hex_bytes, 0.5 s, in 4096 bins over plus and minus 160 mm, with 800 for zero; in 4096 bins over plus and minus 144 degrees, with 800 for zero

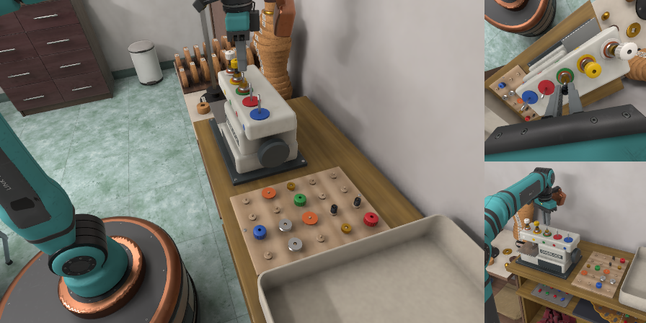R -23 289 663, 0 100 0, 4 0 100, 12. Camera 530, -5 67 74, 100 8 0

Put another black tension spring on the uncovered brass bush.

7FF7F8845800800800FFF
